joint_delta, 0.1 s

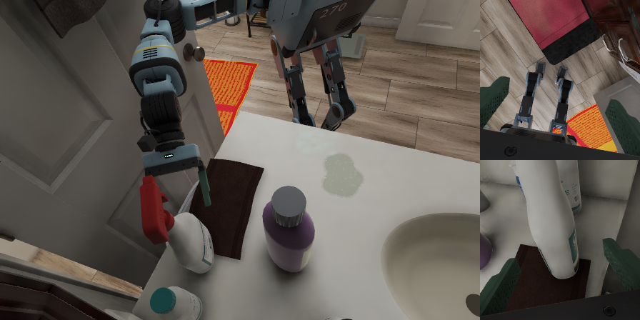R joints 7 96 14 77 96 -27 2, 576 -706 101, 83 -18 -53, -21 -98 0, 94. L joints 149 11 -80 89 121 -105 85, 401 -1 265, 0 0 -100, 0 -100 0, 110. Torso joints 394. Camera 870 -619 620, -55 10 -83, 37 92 -13

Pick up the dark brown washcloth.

R342554565451635614429500 L500499500499500500500500
